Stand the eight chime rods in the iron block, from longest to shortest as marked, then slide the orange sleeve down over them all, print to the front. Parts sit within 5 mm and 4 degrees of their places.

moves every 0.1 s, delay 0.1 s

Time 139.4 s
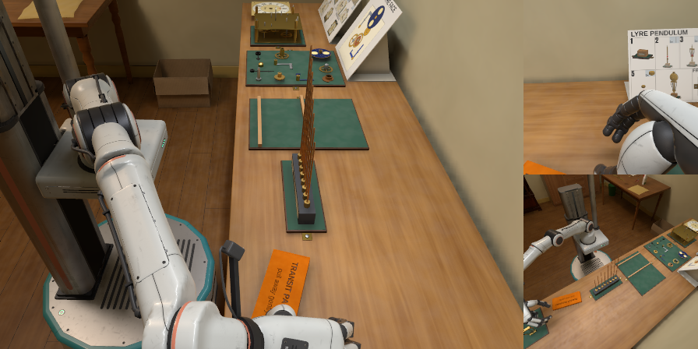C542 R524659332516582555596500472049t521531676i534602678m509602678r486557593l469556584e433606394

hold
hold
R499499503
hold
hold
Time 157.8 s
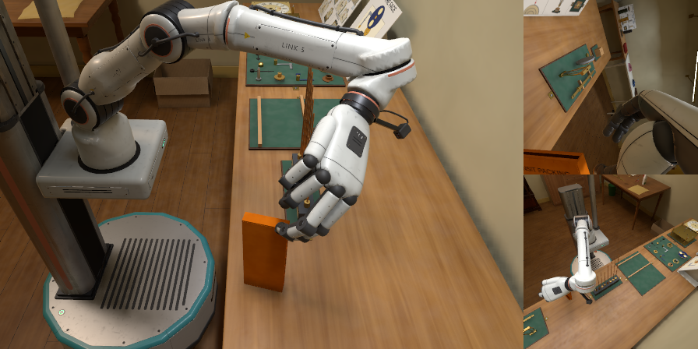C542 R515625364437578500493494400048t521532676i534601678m509602678r486557594l470555585e460581440

R506518507504511494500
R503512506503508496500
R502507505502505498500
R500503503
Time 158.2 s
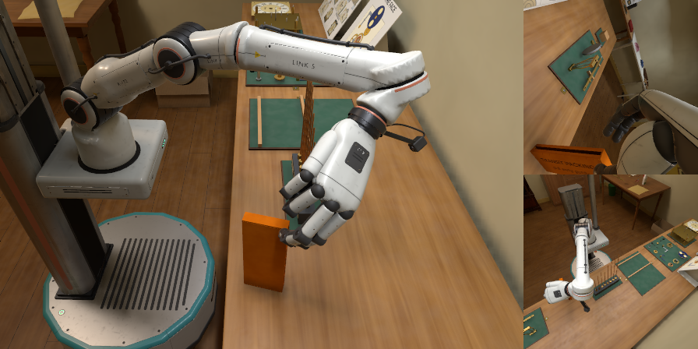C542 R518631367443582511480499402048t521532676i534601678m509602678r486557594l470555585e464588437

hold
hold
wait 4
R498499501
hold
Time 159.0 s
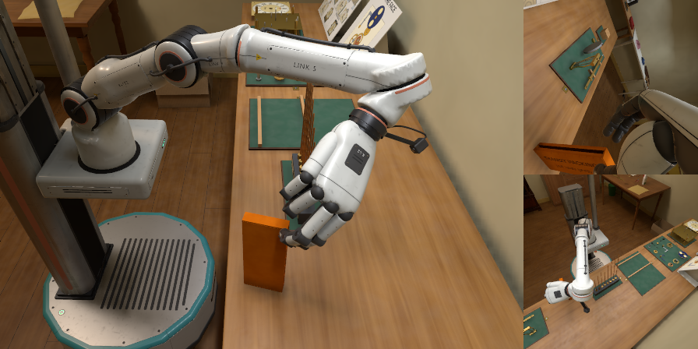C542 R518632367443582511480499402048t521532676i534601678m509602678r486557594l470555585e464588437

hold
hold
R496503501500501499500
R493508502501502499500t500503500i500497500m500497500
R489512503500503499500i500498500m500499500r500500499
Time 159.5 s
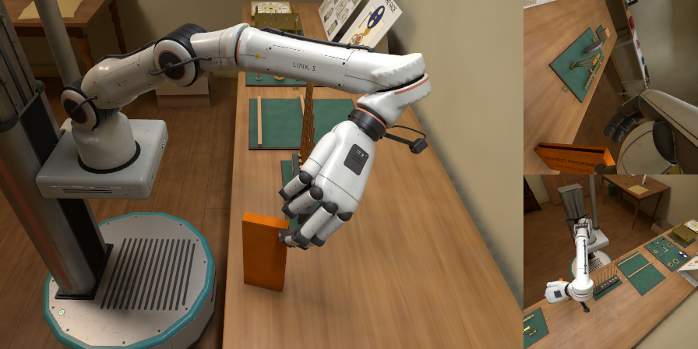C542 R517634368444582513478500402047t521532676i534601678m509601678r486557594l470555585e462586437

R487515503500503499500t501511498i500495499m500495499r500501497l500501497
R487516504t500503500i500497500m500496500r499500500l500501500
R488516504t500507499i500496499m500496499r500500499l500500499
R490512503t499497501i500500501m500500501r500500502l500499502
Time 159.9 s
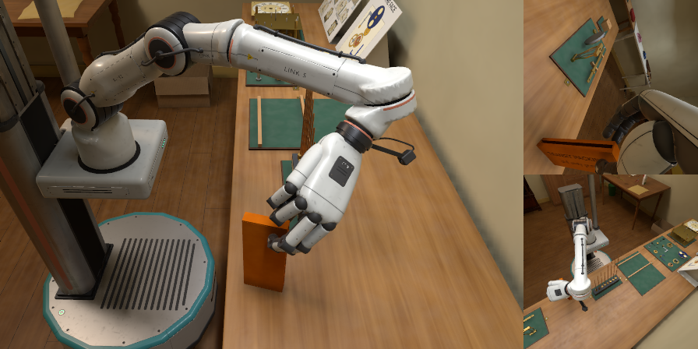C542 R512641369445582514476501403035t522539676i534596677m509596677r486557593l470556584e458580438

R493507502t500503500i500498500m500498500r501500500l501500500
R496504502t501513497i499493499m500492498r500500497l501501498
R498501501t500502500i500496500m500496500r500500501l500500501
R498500501t499500501i500497501m500497501
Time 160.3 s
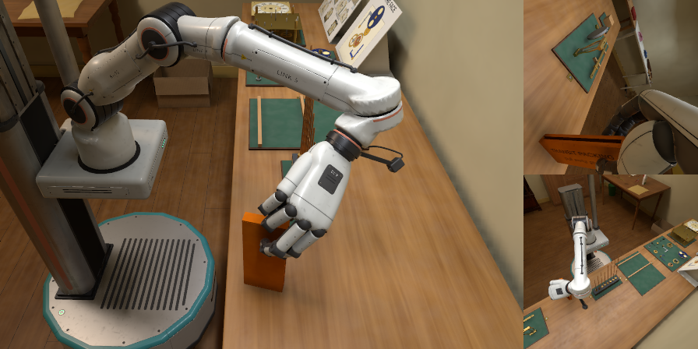C542 R510644369445582514476500403022t522548675i533591677m509591676r486557592l470556583e457578438

Ri501498501m500498501
Rt500501501i500495500m500496500
Rt500503500i500494499m500495500l501500500
Rt500504500i500494500m500496500
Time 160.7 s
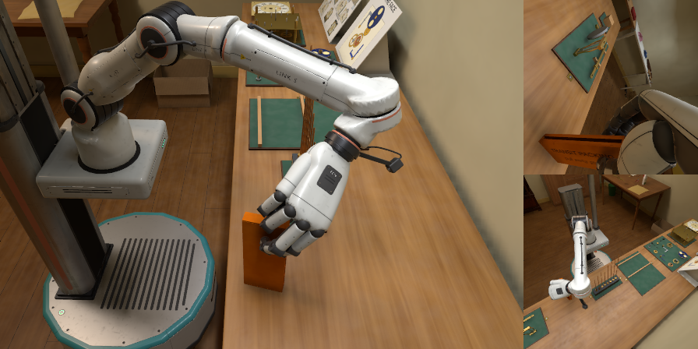C542 R510644369445582514476500403022t521545677i534587678m509588678r486557594l469555585e456578439

Rt500499500i500500501m500495500
Rt501508498i499497499m500497499r500500499l500500499
Rt502523493i498490496m499491496r500500496l500500496
Rt504536486i497484493m499486492l501500496
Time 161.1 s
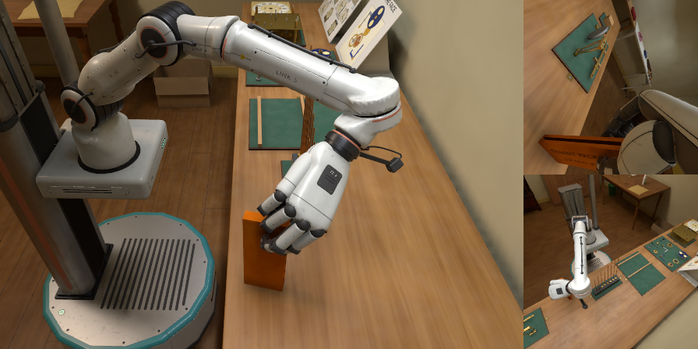C542 R510644369445582514476500403018t522546676i533585678m509585678r486557594l470555584e456578439

Rt504536485i497482493m499484492r500500496l501501496
Rt504536485i497481493m499483492r500500496l501501496
Rt504535486r500500496
R499497500r499501496l500501497
